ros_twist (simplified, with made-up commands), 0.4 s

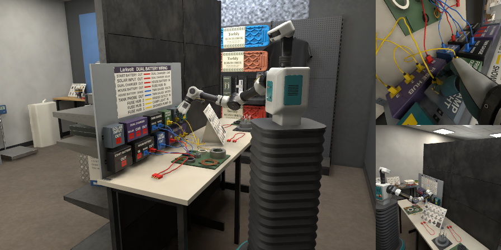R 547 -534 1063, 36 -52 -78, 42 83 -36, 3, tips 16 34 124, 16 59 124, 7 45 62, -10 43 56, -22 42 51. Base. Camera 591 1470 1453, -5 -98 -21, -100 5 -2

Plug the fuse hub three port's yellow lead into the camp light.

twist: {linear: {x: 0.007, y: -0.007, z: 0.001}, angular: {x: 0.00, y: 0.00, z: 0.01}}
gripper: {position: 0.000}
thumb: {thumb_x: 0.000, thumb_y: 0.000, thumb_z: 0.000}
index: {index_x: 0.000, index_y: 0.000, index_z: 0.000}
middle: {middle_x: 0.000, middle_y: 0.000, middle_z: 0.000}
ring: {ring_x: 0.000, ring_y: 0.000, ring_z: 0.000}
little: {little_x: 0.000, little_y: 0.000, little_z: 0.000}
cmd_vel: {linear: {x: 0.000, y: 0.000}, angular: {z: 0.000}}
